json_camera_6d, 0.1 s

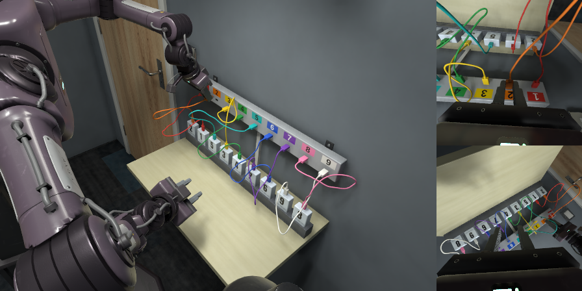R -72 120 844, 41 -19 89, -64 -75 14, 36. L -40 -175 1086, 37 48 80, -63 -50 60, 15. Base. Camera 796, 0 -77 -63
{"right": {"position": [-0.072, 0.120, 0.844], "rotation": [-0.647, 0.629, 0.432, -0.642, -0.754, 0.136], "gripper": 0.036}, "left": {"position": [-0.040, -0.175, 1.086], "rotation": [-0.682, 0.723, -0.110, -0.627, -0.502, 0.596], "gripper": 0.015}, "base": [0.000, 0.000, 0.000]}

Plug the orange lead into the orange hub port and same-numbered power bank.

{"right": {"position": [-0.068, 0.133, 0.828], "rotation": [-0.663, 0.577, 0.477, -0.629, -0.775, 0.063], "gripper": 0.036}, "left": {"position": [-0.035, -0.163, 1.105], "rotation": [-0.683, 0.722, -0.109, -0.624, -0.499, 0.601], "gripper": 0.000}, "base": [0.000, 0.000, 0.000]}
